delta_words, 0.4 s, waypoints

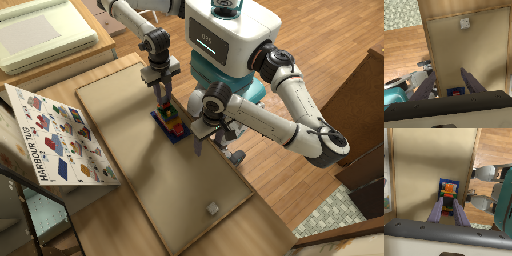R -93 670 564, 0 100 0, 81 0 58, 31. L 73 682 364, 0 100 0, -82 0 -58, 80. Base. Camera 816, 2 84 54, 100 -2 0

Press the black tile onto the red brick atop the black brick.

R left 1 down 3 near 1 close 31 B500500500
